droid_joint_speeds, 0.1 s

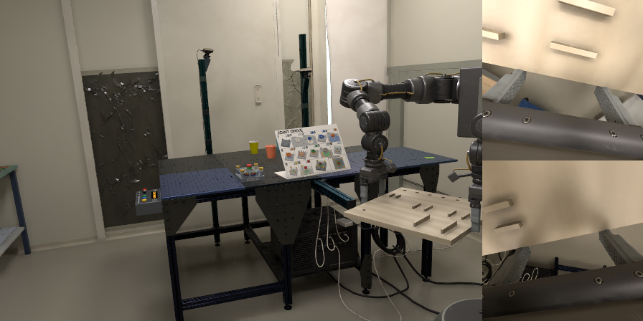R joints 95 40 -116 101 -68 -1 63, 509 -315 111, 0 -2 -100, 100 -4 0, 102. L joints 97 2 -121 86 -61 9 -97, 526 55 111, -1 2 -100, -100 4 1, 102. Torso joints 790. Base. Camera 1757 427 574, -63 -75 -20, -75 65 -7

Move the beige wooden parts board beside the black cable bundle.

[0.00, -0.01, 0.00, 0.00, 0.00, 0.00, 0.01, 0.07, 0.00, 0.01, 0.00, 0.00, 0.00, 0.00, -0.01, 0.07, 0.000, -0.260, -0.003, 0.31]
